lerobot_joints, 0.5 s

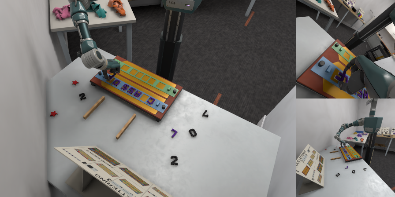R joints 61 61 -87 92 107 -88 -135, 382 -266 43, 4 10 -99, -94 35 0, 23, tips 15 21 124, 15 73 125, 7 45 63, -10 43 56, -22 42 51. Torso joints 856. Base. Camera 1121 36 886, -60 -8 -79, -21 98 6
{"j1.pos": 60.6, "j2.pos": 61.3, "j3.pos": -86.8, "j4.pos": 92.5, "j5.pos": 106.7, "j6.pos": -87.9, "j7.pos": -134.7, "grip.pos": 24, "thumb_x.pos": 15.3, "thumb_y.pos": 20.8, "thumb_z.pos": 124.2, "index_x.pos": 14.9, "index_y.pos": 72.9, "index_z.pos": 125.2, "middle_x.pos": 6.7, "middle_y.pos": 45.1, "middle_z.pos": 62.7, "ring_x.pos": -10.0, "ring_y.pos": 43.3, "ring_z.pos": 55.8, "little_x.pos": -21.7, "little_y.pos": 41.5, "little_z.pos": 51.3, "t1.pos": 855.8, "forward.pos": 0.0, "left.pos": 0.0, "turn_left.pos": 0.0}

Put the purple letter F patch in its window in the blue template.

{"j1.pos": 59.7, "j2.pos": 60.2, "j3.pos": -87.2, "j4.pos": 91.0, "j5.pos": 105.5, "j6.pos": -87.6, "j7.pos": -136.2, "grip.pos": 8, "thumb_x.pos": 16.2, "thumb_y.pos": 31.8, "thumb_z.pos": 122.2, "index_x.pos": 16.9, "index_y.pos": 61.6, "index_z.pos": 123.2, "middle_x.pos": 6.7, "middle_y.pos": 45.1, "middle_z.pos": 62.6, "ring_x.pos": -10.1, "ring_y.pos": 43.6, "ring_z.pos": 55.6, "little_x.pos": -21.0, "little_y.pos": 40.7, "little_z.pos": 52.1, "t1.pos": 855.8, "forward.pos": 0.1, "left.pos": 0.1, "turn_left.pos": 0.0}
